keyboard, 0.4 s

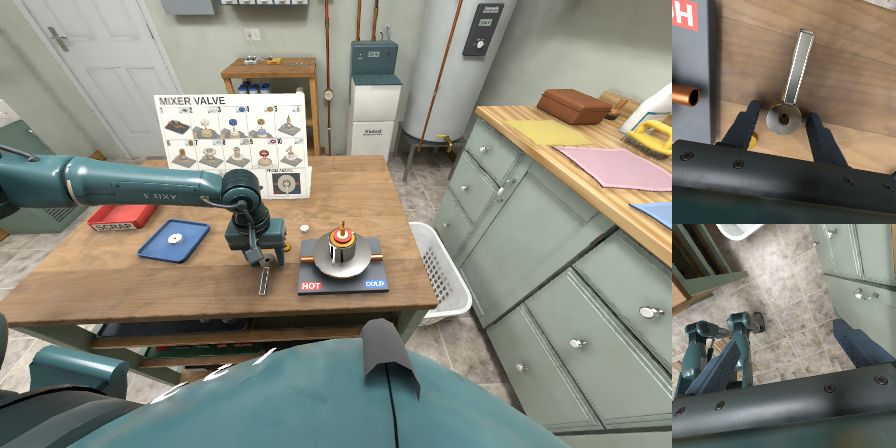R 480 214 123, 0 100 0, 99 0 -17, 110. L -164 451 317, 0 100 1, -100 0 -6, 55. Base. Head 10 46. Camera 469, 0 72 70, 100 0 0

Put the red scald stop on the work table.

L> d7 r52 q2
